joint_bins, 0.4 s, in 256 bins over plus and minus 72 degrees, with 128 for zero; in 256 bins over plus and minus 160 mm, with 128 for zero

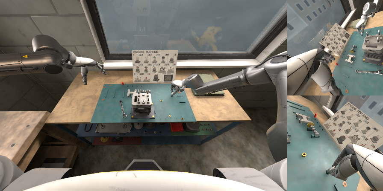R joints 82 59 -125 93 3 -9 105, 677 -253 60, 1 1 -100, 87 49 1, 0, tips 17 39 134, 17 61 136, 7 47 73, -11 43 65. L joints 74 89 -76 129 77 -44 30, 580 286 297, 0 0 -100, -81 58 0, 104, tips 8 13 132, 25 -115 134, 7 -115 134, -11 -116 130. Torso joints 825. Base. Head 0 50. Camera 133 0 669, 64 0 -77, 0 -100 0

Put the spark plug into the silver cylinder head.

137 130 123 132 130 134 125 0 128 128 128 128 128 128 128 128 126 128 129 126 128 128 128 128 128 128 128 255 128 128 128 128 128 128 128 128 128 128 128 128 128 128 128 128 128 128
